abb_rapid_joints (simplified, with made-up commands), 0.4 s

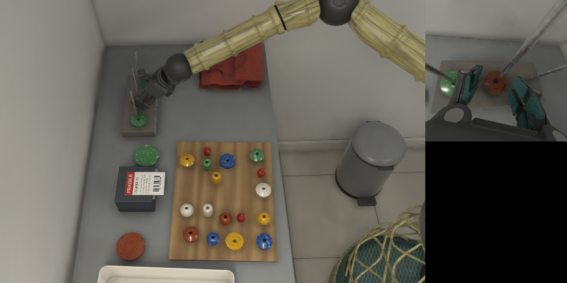R joints 110 26 44 65 -87 -38 50, 1094 -285 77, 62 -7 -79, -11 -99 1, 64. Torso joints 584. Base. Camera 688 596 1234, 10 -54 -84, -98 -18 -1
MoveAbsJ [110.5,25.9,43.8,65.0,-86.9,-37.7,50.5], v10, fine, tool0;
g_MoveTo 64.3;
Set_torso [584.4];
Set_base [0.0,0.0,0.0];

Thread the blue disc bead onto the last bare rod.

MoveAbsJ [119.7,29.9,40.4,83.4,-95.9,-39.2,64.4], v300, fine, tool0;
g_MoveTo 72.2;
Set_base [0.3,0.0,0.0];
